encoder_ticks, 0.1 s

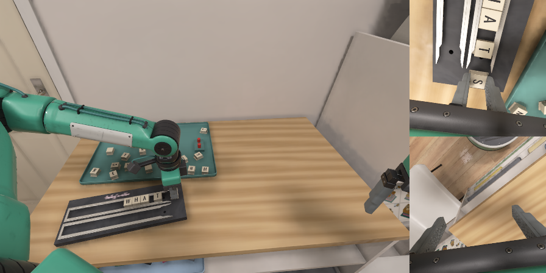R joints 107 52 -89 123 -73 97 -108, 454 -212 230, 0 0 -100, 0 100 0, 110. L joints 105 63 -118 128 86 -75 12, 442 287 45, 1 0 -100, 79 61 1, 25. Torso joints 592. Base. Head 25 38. Camera 133 37 556, 72 33 -61, 42 -91 0
3271,2643,1041,3447,1221,3150,818,110,3243,2766,710,3507,3027,1199,2182,25,592,0,0,2048,2332,2475

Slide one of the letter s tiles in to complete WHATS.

3271,2643,1041,3448,1221,3150,818,110,3237,2787,703,3517,3011,1202,2174,0,592,0,0,2048,2331,2475
